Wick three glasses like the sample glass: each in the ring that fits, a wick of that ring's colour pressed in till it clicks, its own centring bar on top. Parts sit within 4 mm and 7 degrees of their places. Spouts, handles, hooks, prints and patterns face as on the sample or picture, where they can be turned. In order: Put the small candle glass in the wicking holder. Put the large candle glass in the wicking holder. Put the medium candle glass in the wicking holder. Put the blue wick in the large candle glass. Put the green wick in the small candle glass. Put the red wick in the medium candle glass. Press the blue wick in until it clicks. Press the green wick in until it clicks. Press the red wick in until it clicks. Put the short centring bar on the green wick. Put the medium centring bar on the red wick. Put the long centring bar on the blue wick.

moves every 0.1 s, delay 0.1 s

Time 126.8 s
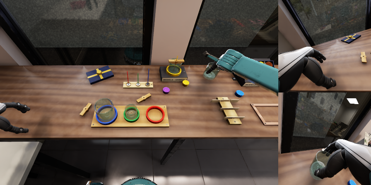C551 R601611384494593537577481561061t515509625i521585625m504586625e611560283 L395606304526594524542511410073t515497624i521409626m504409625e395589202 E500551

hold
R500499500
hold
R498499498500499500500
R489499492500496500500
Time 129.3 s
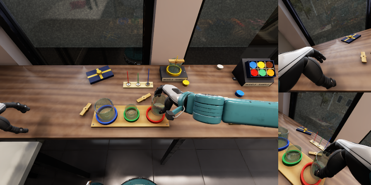C551 R522609323467593512485482597061t515509625i521585625m504586625e614565278 L395606303526593524542511410073t515497624i521409626m504409625e395589202 E500551

R499502498500499500500
R500500500
hold
hold
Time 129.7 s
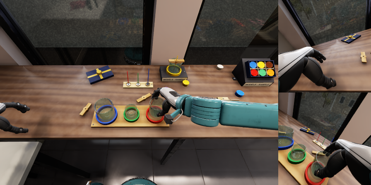C551 R520611322466593511482483597061t515509625i521585625m504586625e613566278 L395606303526593524542511410073t515497624i521409626m504409625e395589202 E500551

hold
R500505500
R499511499t503528495i499482498m501491499
R499515498
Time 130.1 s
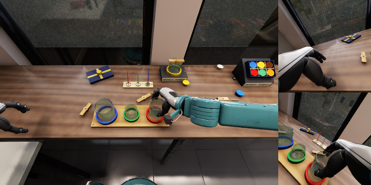C551 R520612322466593511482483597061t515509625i521585625m504586625e613566278 L395606303526593524542511410073t515497624i521409626m504409625e395589202 E500551

R500514499
R500508500
hold
hold
